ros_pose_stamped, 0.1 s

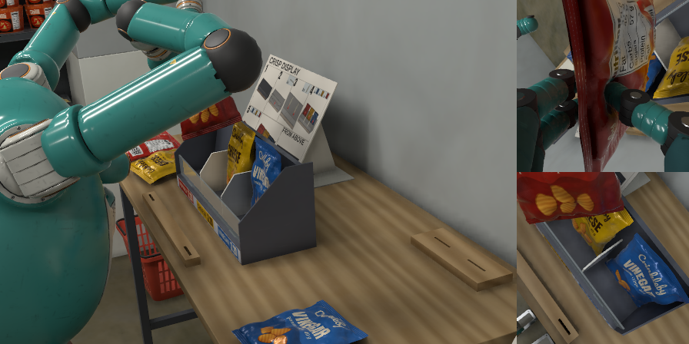R 366 54 309, 53 43 -73, 79 -56 25, 126, tips 0 -87 138, 12 85 140, -12 85 140. L 401 200 321, -21 -67 -71, 63 46 -62, 1, tips 0 9 144, 12 -10 146, -12 -9 145. Base. Camera 0 -1310 672, 31 88 -36, 93 -36 -7
right_pose: {position: {x: 0.3662, y: 0.0541, z: 0.3095}, orientation: {x: -0.805, y: -0.465, z: -0.364, w: 0.054}}
right_gripper: {position: 0.1261}
right_thumb: {thumb_x: 0.0000, thumb_y: -0.0868, thumb_z: 0.1384}
right_index: {index_x: 0.0115, index_y: 0.0854, index_z: 0.1398}
right_middle: {middle_x: -0.0115, middle_y: 0.0854, middle_z: 0.1395}
left_pose: {position: {x: 0.4006, y: 0.2003, z: 0.3214}, orientation: {x: 0.354, y: 0.855, z: -0.378, w: 0.034}}
left_gripper: {position: 0.0013}
left_thumb: {thumb_x: 0.0000, thumb_y: 0.0089, thumb_z: 0.1437}
left_index: {index_x: 0.0115, index_y: -0.0097, index_z: 0.1457}
left_middle: {middle_x: -0.0115, middle_y: -0.0094, middle_z: 0.1453}
base: {forward: 0.0000, left: 0.0000, turn_left: 0.000}

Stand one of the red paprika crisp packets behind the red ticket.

right_pose: {position: {x: 0.3718, y: -0.0013, z: 0.2859}, orientation: {x: -0.848, y: -0.424, z: -0.313, w: 0.066}}
right_thumb: {thumb_x: 0.0000, thumb_y: -0.0866, thumb_z: 0.1385}
right_index: {index_x: 0.0115, index_y: 0.0862, index_z: 0.1395}
right_middle: {middle_x: -0.0115, middle_y: 0.0851, middle_z: 0.1400}
left_pose: {position: {x: 0.3899, y: 0.2256, z: 0.3095}, orientation: {x: 0.378, y: 0.872, z: -0.307, w: 0.037}}
left_gripper: {position: 0.0000}
left_thumb: {thumb_x: 0.0000, thumb_y: -0.0004, thumb_z: 0.1393}
left_index: {index_x: 0.0115, index_y: -0.0025, index_z: 0.1423}
left_middle: {middle_x: -0.0115, middle_y: -0.0022, middle_z: 0.1426}
base: {forward: 0.0002, left: -0.0001, turn_left: 0.000}
